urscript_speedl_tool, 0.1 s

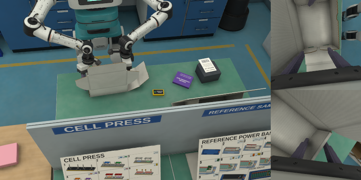R -240 1234 930, -2 95 -32, -74 -23 -63, 59. L -23 1183 985, -1 100 -2, -21 2 98, 93. Base. Camera 1272, 3 81 59, 100 -3 0

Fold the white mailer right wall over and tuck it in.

speedl(in_tool([-0.016, 0.031, -0.002, -0.03, -0.01, -0.03]), a=5) # right
rq_move(140) # right
speedl(in_tool([0.000, 0.000, 0.000, 0.00, 0.00, 0.00]), a=5) # left
rq_move(66) # left
set_base([0.000, 0.000, 0.00])
